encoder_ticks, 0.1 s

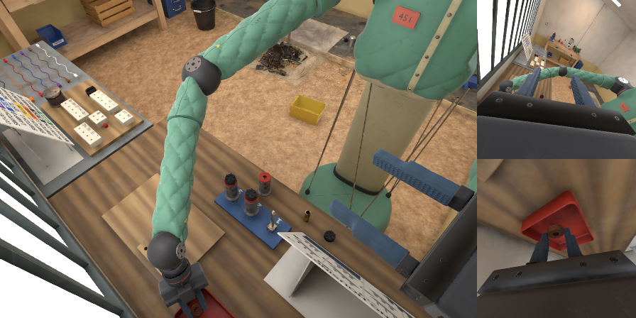R joints 68 27 -85 61 -86 51 -40, 1004 -115 46, 20 46 -87, -91 41 0, 30. L joints 57 9 -5 88 -75 97 158, 838 93 637, -18 -98 -10, -95 15 26, 60. Torso joints 820. Base. Camera 1029 100 888, -45 -41 -79, -62 78 -5
2822,2356,1082,2742,1070,2630,1595,30,2692,2155,1996,3050,1191,3147,3847,60,820,0,0,2048

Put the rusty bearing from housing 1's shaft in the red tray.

2811,2348,1083,2725,1071,2620,1581,0,2692,2155,1996,3050,1191,3147,3847,60,820,0,0,2048
